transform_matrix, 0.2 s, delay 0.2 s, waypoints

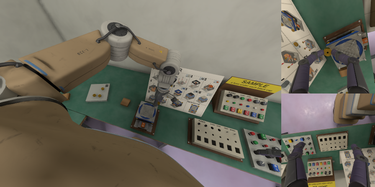R 271 -365 312, 0 0 -100, 0 100 0, 126, tips 0 -74 146, 0 74 147. L 391 72 126, 0 0 -100, -97 23 0, 17, tips 0 16 146, 0 -18 146. Base. Head 28 55. Camera 81 32 650, 50 27 -82, 47 -88 0
right matrix: -1.000 -0.001 0.001 0.271 -0.001 1.000 0.003 -0.365 -0.001 0.003 -1.000 0.312; gripper: 0.126; thumb: 0.000 -0.074 0.146; index: 0.000 0.074 0.147
left matrix: -0.231 -0.973 -0.004 0.391 -0.973 0.231 0.000 0.072 0.001 0.004 -1.000 0.126; gripper: 0.017; thumb: 0.000 0.016 0.146; index: 0.000 -0.018 0.146
base: 0.000 0.000 0.000
head: 0.490 0.959

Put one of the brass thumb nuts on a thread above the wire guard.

right matrix: -1.000 0.000 -0.001 0.271 0.000 1.000 -0.002 -0.366 0.001 -0.002 -1.000 0.312
left matrix: -0.243 -0.970 -0.001 0.392 -0.970 0.243 0.000 0.073 0.000 0.001 -1.000 0.124; gripper: 0.003; thumb: 0.000 0.001 0.139; index: 0.000 0.004 0.137
head: 0.481 0.951
